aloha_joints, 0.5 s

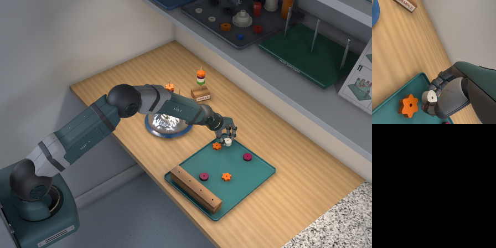R joints -1 60 72 8 -23, 785 8 31, 9 -24 -97, 95 32 1, 23, tips 15 27 124, 22 65 125, 4 65 125. Torso joints 676. Camera -37 -920 1316, 40 59 -70, 82 -57 -1
[-0.010, 1.055, 1.249, 0.136, -0.404, 0.24, 0.015, 0.027, 0.124, 0.022, 0.065, 0.125, 0.004, 0.065, 0.125, 0.676]

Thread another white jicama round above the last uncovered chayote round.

[-0.099, 0.822, 1.480, 0.135, -0.400, 0.09, 0.015, 0.031, 0.123, 0.021, 0.063, 0.125, 0.004, 0.063, 0.124, 0.676]
